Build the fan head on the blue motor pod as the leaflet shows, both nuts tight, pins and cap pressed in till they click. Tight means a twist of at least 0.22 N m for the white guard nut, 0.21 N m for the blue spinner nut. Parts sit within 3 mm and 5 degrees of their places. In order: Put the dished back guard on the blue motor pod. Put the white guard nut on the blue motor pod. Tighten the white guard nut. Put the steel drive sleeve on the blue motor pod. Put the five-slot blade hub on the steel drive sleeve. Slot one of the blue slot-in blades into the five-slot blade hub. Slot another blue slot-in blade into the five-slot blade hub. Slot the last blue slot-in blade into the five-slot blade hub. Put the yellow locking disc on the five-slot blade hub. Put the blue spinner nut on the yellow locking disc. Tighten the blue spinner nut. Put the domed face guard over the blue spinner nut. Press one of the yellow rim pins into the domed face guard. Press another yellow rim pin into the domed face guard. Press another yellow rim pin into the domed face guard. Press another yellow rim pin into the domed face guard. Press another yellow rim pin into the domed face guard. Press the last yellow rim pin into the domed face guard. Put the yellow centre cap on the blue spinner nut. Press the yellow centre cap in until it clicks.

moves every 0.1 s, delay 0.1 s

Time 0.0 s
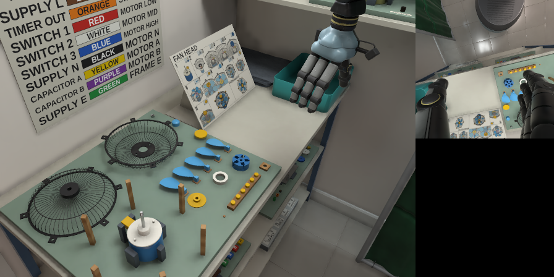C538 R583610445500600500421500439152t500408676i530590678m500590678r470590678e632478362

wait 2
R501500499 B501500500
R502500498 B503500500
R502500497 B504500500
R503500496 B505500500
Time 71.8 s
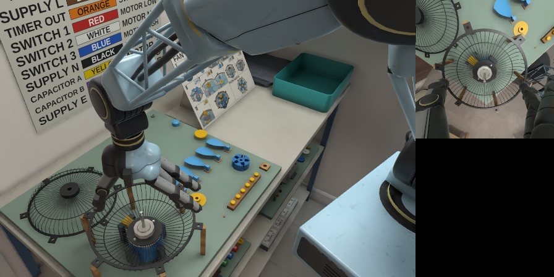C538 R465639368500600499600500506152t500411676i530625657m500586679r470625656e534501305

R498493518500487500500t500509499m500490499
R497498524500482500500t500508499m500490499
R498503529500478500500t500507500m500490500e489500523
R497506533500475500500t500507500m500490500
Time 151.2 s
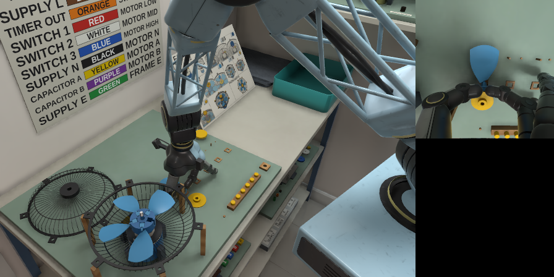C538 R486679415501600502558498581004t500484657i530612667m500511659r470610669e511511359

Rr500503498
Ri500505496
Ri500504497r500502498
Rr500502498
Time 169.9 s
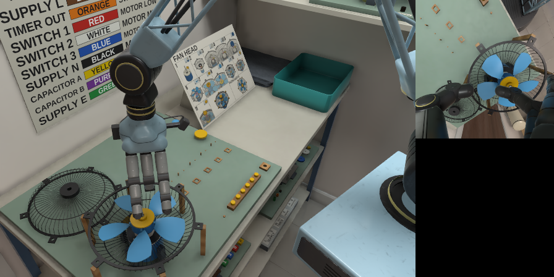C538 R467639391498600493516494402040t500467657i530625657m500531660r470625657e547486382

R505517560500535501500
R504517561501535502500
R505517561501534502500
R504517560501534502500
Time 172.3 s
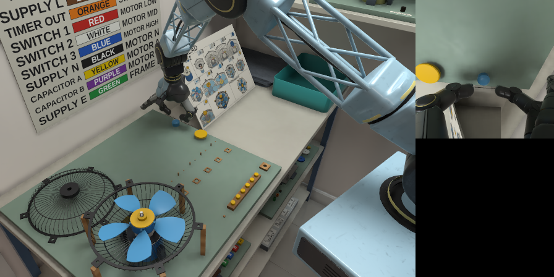C538 R472673502499599516413491548040t500467658i530625657m500531660r470625657e514533411

R500506500
R500511500
R500514500
R500513500
R500512500
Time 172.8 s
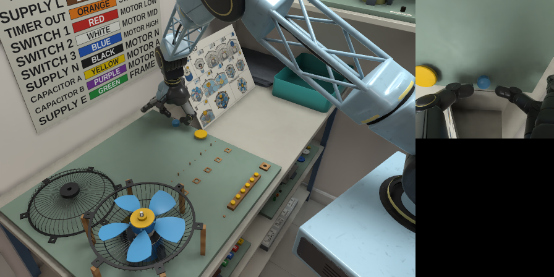C538 R472677502499599515413491548040t500467658i530625657m500531660r470625657e513535412

R500510500
R500505500
hold
hold
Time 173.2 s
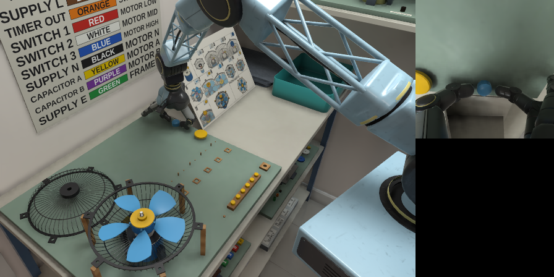C538 R472681502499599516413491548040t500467658i530625657m500531660r470625657e513538413

R500500500t500505500m500496500
R500501500t500507500m500495500
Rm500495500
Rm500495500
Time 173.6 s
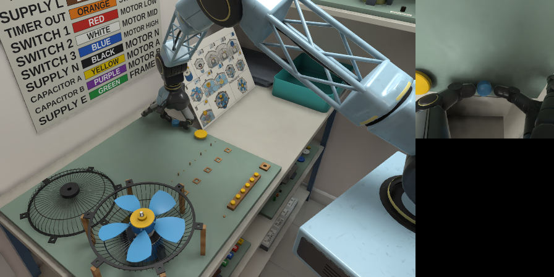C538 R472681502499599516413491548032t500472658i530625657m500527660r470625657e513538414

Rm500495500
Rt500502500m500495500
Rt500500499m500497498r500499501
R501500500t500504497i500495505m500489494r500496504
Rt500509495i500493506m500482490r500493506
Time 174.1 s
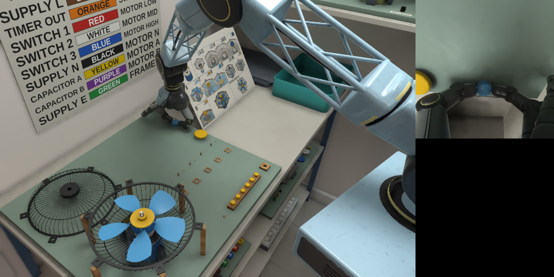C538 R472681502499599516413491548026t500473658i530625657m500523660r470625657e513538414

Rt500511494i500493506m500482490r500492507
Rt500513494i500492506m500481491r500491507
R500499500i500492506m500482492r500493505
R500494499500499500500i500492506r500494504
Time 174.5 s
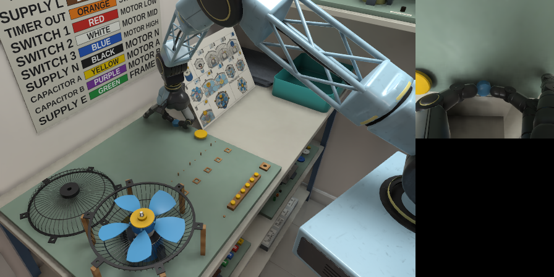C538 R472681502499599516413491548023t500474657i530617664m500520658r470615665e513538414

R500488495500496500500i500492505r500495504
R499483482500487500500i500492505r500494504
R499481468500477500500i500493504
R498479456500466500500i500493504r500498501
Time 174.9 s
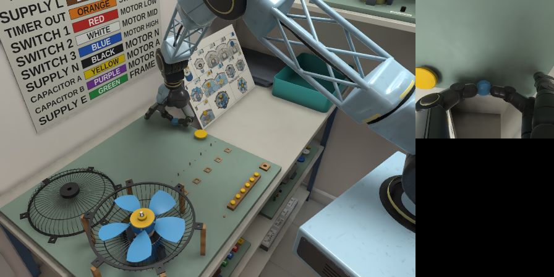C538 R472677499497599515409491540022t500475657i530606671m500520659r470607670e515532412

R497479447500459500500
R497478443500457500500i500496502r500499500e531459492
R497478442499456500500i500497501r500497501e532463494
R497478442499456500500i500497501r500496502
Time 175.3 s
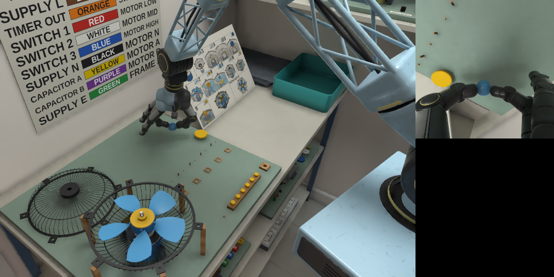C538 R471668478489599513402491485022t500475657i530600674m500520659r470605672e527515408

R497478444499456500500i500497501r500495502
R497478443499456499500i500497501r500495502
R496478443499456499500r500495502
R496478442498456500500r500496502
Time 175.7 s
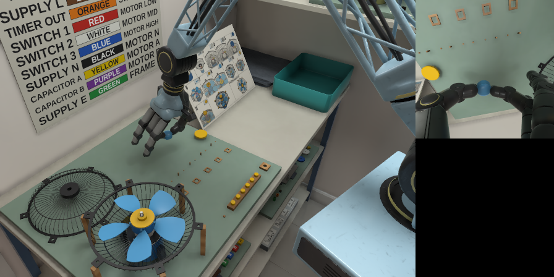C538 R470659453484599504431492428022t500475657i530596676m500520659r470598675e540502407

R496478443498456500500e522485498
R496479443499455499500
R495479442499455499500
R495479443498456499500
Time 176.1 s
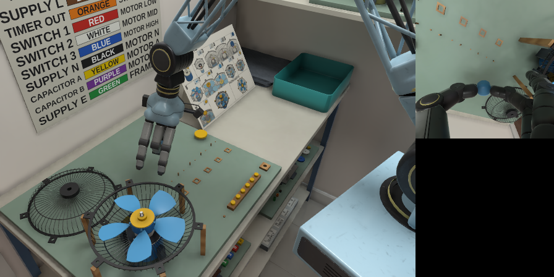C538 R469650428485599494490492401022t500475657i530595676m500520659r470595676e549495404

R496478444498456500500
R495478442499456500500
R495478442499456500500e501495492
R495480442499456499500
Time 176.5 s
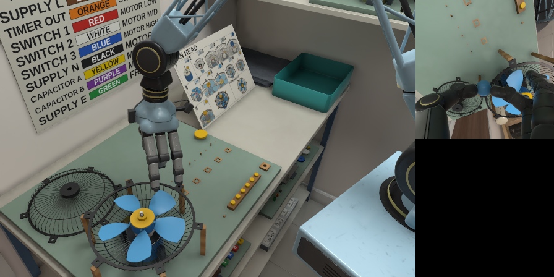C538 R467639400493599486560492420022t500475657i530595676m500520659r470595676e553490401

R495482443499456499500
R495489446499459499500
R496498451499464499500e486513511
R497512463499473499500e483523524
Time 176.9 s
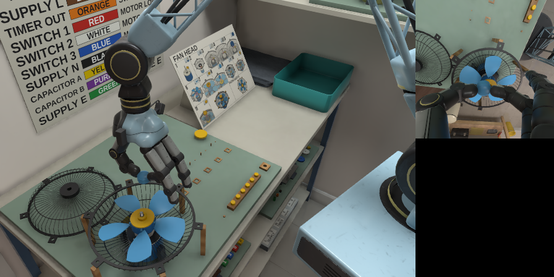C538 R466633379503599485593492464022t500475657i530595676m500520659r470595676e551490399

R497522477499482500500e483527529
R499523488499491500500e486525526
R500518495499497500500e490516517
R500510499e495507507
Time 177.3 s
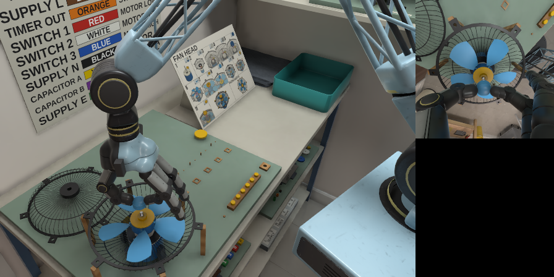C538 R465640368508599486599491494022t500475657i530595676m500520659r470595676e544500409

Re499502502
hold
hold
R502503500
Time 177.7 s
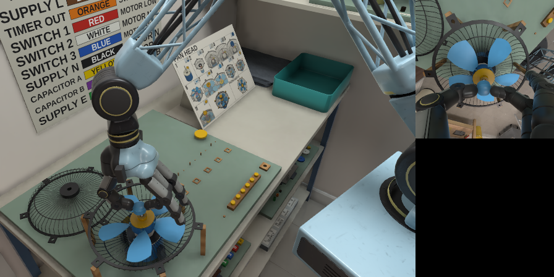C538 R465643368508599486599491494022t500475657i530595676m500520659r470595676e543502410

R502506500
R502506500
R501504500
hold
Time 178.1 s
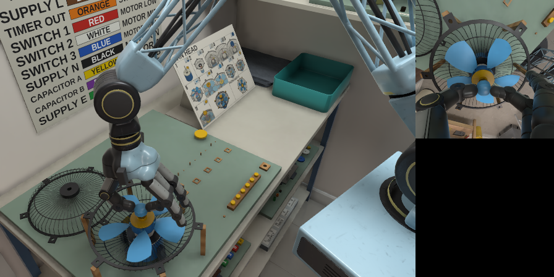C538 R466645368508599485599491494022t500475657i530595676m500520659r470595676e542503411

hold
hold
R500502500
R500505500500502500500
R500504500500513500500
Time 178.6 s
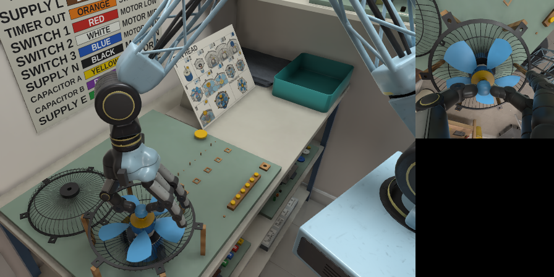C538 R466646368508599485599491494022t500475657i530595676m500520659r470595676e542503411

R501501500500527500500t500513492m500483492
R501501500500540501500
R501501500500548500500
R502500499500550500500
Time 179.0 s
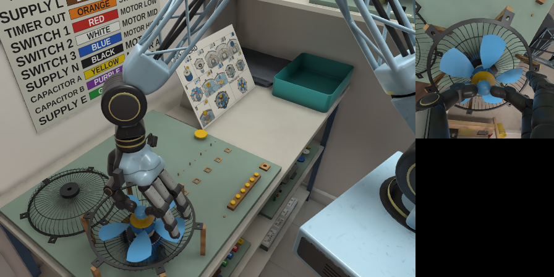C538 R466646368502599483591491459022t500475657i530595676m500520659r470595676e543499407

R501501499501550500500
R501501499501549500500
R502500499500547500500
R501500499500544500500
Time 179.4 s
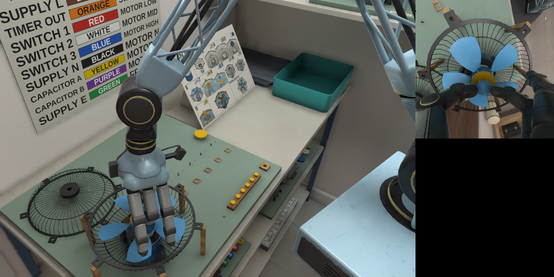C538 R466647367491599486540491409022t500475657i530595676m500520659r470595676e545491393

R501500499501540500500
R501501499501537500500e496490459
R501501499501535500500
R501501499501534500500
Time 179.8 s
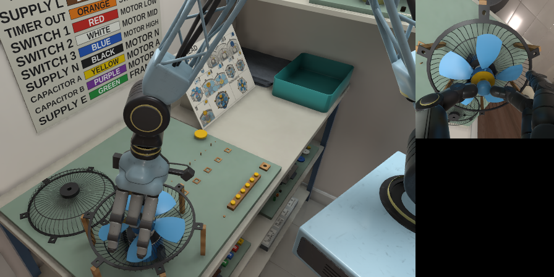C538 R465646367485599493481491402022t500475657i530595676m500520659r470595676e545486377

R501501499501533500500
R501500499500533500500
R501501499500533500500
R501501499501534499500
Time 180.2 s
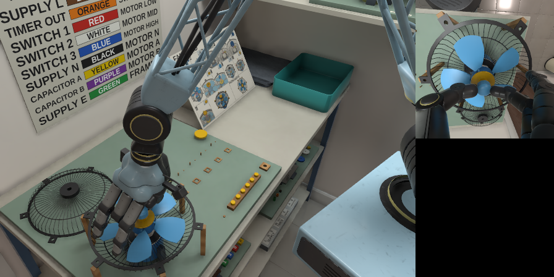C538 R465646367483599501437490423022t500475657i530595676m500520659r470595676e543485364

R501501499501534499500
R500501499501536499500
R500501500501538500500
R500501499501539500500
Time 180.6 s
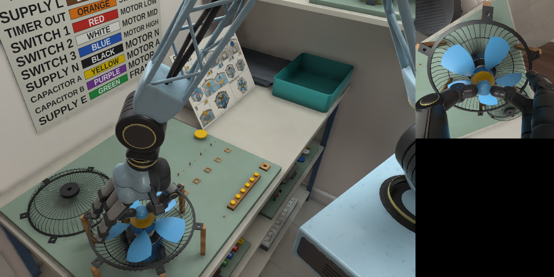C538 R465646367487599509407491464022t500475657i530595676m500520659r470595676e541485350

R500501499501542499500
R500501500500547499500
R500501500500550500500
R500501500501551500500e487515467
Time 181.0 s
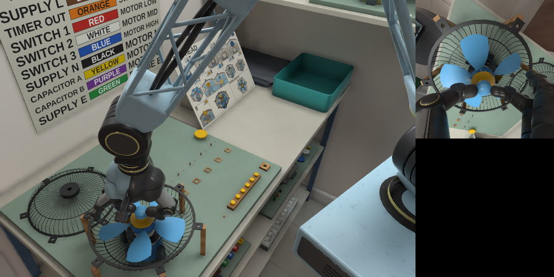C538 R465647367495599514404491526022t500475657i530595676m500520659r470595676e538488337

R500501500501552499500
R500501500500554499500
R500501501500555500500
R500501501500554500500
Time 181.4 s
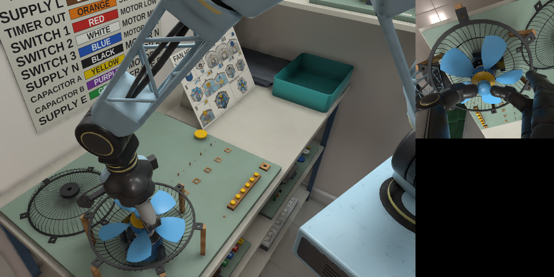C538 R465647367507599513450492586022t500475657i530595676m500521659r470595676e533494326

R501501501500554500500e485517484
R501501501500555499500
R501501501500555499500
R501501501500554500500
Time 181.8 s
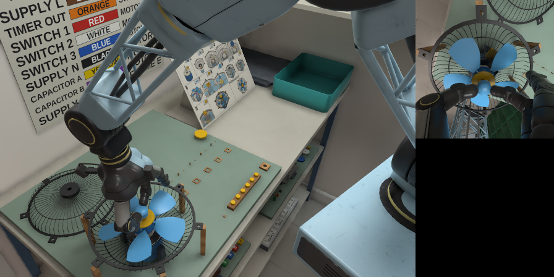C538 R465646367515599504528492596022t500475657i530595676m500521660r470595676e527501319

R502501501500554500500
R502501500500554500500e494509492
R502501500500554500500
R502501500500554500500
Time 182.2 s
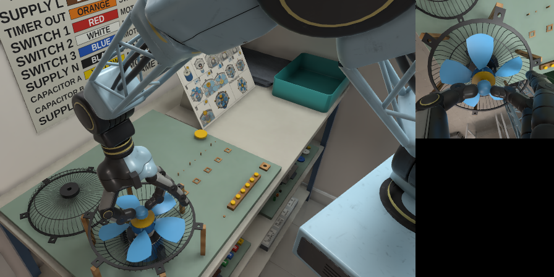C538 R465647367514599491588492546022t500475657i530595676m500521660r470595676e524505316

R502501500499549500500e499505491
R502501500499540500500
R502501500500525500500
R501501500500511500500
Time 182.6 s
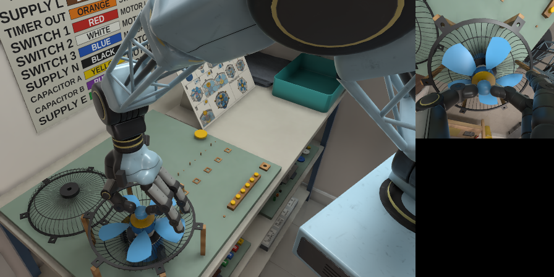C538 R465647367505598483597492477022t500475657i530595676m500520660r470595676e524507312

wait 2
Rt500509496m500487495
R501500500t500503499m500496499
Rt500499500m500500501
R501500500502497500500m500501500
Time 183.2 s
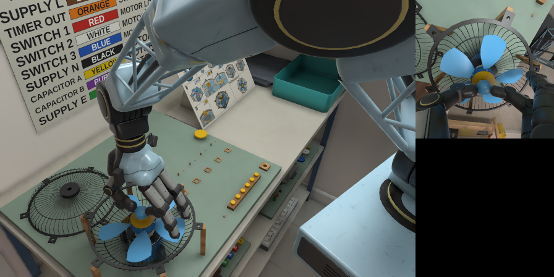C538 R465646367503598483594491468023t500475657i530595676m500521660r470595676e524506312

R501501499508486500500t500499500
R500501498514473501500t500499500m500501500
R500500498511461502500t500496500m500504500e512496485
R500500499505453501500m500504500
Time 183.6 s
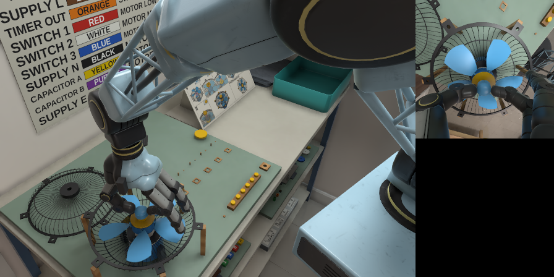C538 R465647367504600497600495493026t500473657i530595676m500522660r470595676e527506307

R500500501501450500500t500496500
R500499501500449500500t500499500i500509496r500509496
R500499499500449500500t500501501i500517491m500501500r500517491
R500499500501449500500i500517490r500522486
